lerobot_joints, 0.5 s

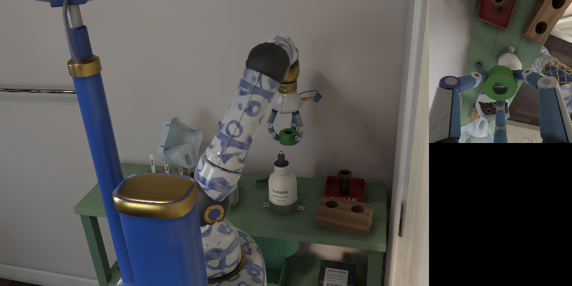R joints 50 31 51 92 -26 69 -162, 522 -116 241, 1 -1 -100, -98 22 -1, 52, tips 0 -34 146, 29 16 146, -29 17 146. Torso joints 535. Base. Camera -772 -336 900, 84 30 -45, 29 -95 -10
{"j1.pos": 50.1, "j2.pos": 30.7, "j3.pos": 50.8, "j4.pos": 91.5, "j5.pos": -25.5, "j6.pos": 69.2, "j7.pos": -161.6, "grip.pos": 36, "thumb_x.pos": 0.0, "thumb_y.pos": -34.2, "thumb_z.pos": 145.9, "index_x.pos": 28.9, "index_y.pos": 16.5, "index_z.pos": 145.7, "middle_x.pos": -29.2, "middle_y.pos": 17.3, "middle_z.pos": 145.8, "t1.pos": 535.5, "forward.pos": 0.0, "left.pos": 0.0, "turn_left.pos": 0.0}

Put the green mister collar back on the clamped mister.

{"j1.pos": 58.0, "j2.pos": 25.3, "j3.pos": 57.8, "j4.pos": 102.3, "j5.pos": -23.8, "j6.pos": 65.3, "j7.pos": -168.3, "grip.pos": 26, "thumb_x.pos": 0.0, "thumb_y.pos": -20.0, "thumb_z.pos": 141.4, "index_x.pos": 11.4, "index_y.pos": 6.5, "index_z.pos": 139.2, "middle_x.pos": -11.6, "middle_y.pos": 6.9, "middle_z.pos": 139.4, "t1.pos": 535.5, "forward.pos": 0.0, "left.pos": 0.0, "turn_left.pos": 0.0}
